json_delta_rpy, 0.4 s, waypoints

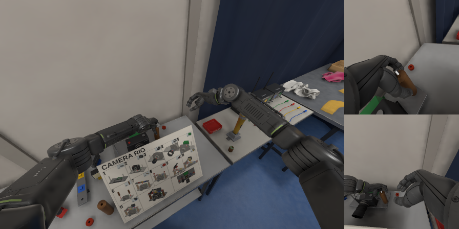R 643 -23 1120, -24 64 -73, 94 34 -1, 20, tips 12 23 105, 20 55 105, 5 56 105, -9 33 56, -19 34 49. L 663 163 908, 6 -27 -96, -99 -13 -3, 52, tips 12 -7 104, 20 -71 105, 5 -72 105, -8 -34 52, -18 -33 47. Base. Camera 137 9 1556, 71 8 -70, 11 -99 0

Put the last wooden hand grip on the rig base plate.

{"right": {"position": {"x": -0.1, "y": 0.0, "z": 0.1}, "rotation": {"roll": 0.1, "pitch": -0.1, "yaw": 0.0}, "thumb": {"thumb_x": -0.7, "thumb_y": 0.5, "thumb_z": -0.8}, "index": {"index_x": 0.3, "index_y": 0.3, "index_z": 0.3}, "middle": {"middle_x": 0.0, "middle_y": -0.6, "middle_z": 0.3}, "ring": {"ring_x": -0.1, "ring_y": 0.7, "ring_z": -0.8}, "little": {"little_x": 0.3, "little_y": 0.0, "little_z": -0.8}}, "left": {"position": {"x": -7.1, "y": 21.5, "z": 54.8}, "grip": 0.65, "thumb": {"thumb_x": 0.1, "thumb_y": 0.0, "thumb_z": 0.0}, "index": {"index_x": 0.0, "index_y": -0.5, "index_z": 0.0}, "middle": {"middle_x": 0.1, "middle_y": 0.1, "middle_z": 0.0}, "ring": {"ring_x": 0.0, "ring_y": 0.0, "ring_z": 1.9}, "little": {"little_x": -0.4, "little_y": 0.0, "little_z": 1.7}}}
